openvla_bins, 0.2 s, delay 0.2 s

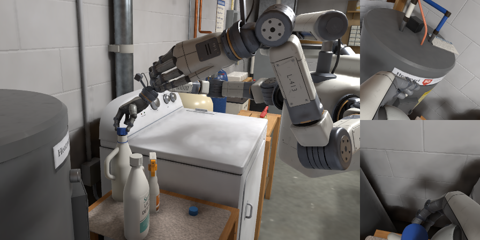R -218 32 1161, -20 92 -33, -86 -1 51, 31, tips 15 22 124, 24 69 125, 6 68 125, -10 43 56, -22 42 51. L 0 -112 647, -28 18 94, 93 -20 32, 96, tips 15 12 123, 21 -106 124, 4 -106 125, -13 -107 122, -28 -104 102. Camera 664, 3 -96 -29

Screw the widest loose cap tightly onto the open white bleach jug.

128 129 127 137 104 127 42 128 128 128 128 128 128 128 128 128 128 128 128 128 128 128 128 128 128 128 128 128 255 128 128 128 128 128 128 128 128 128 128 128 128 128 128 128
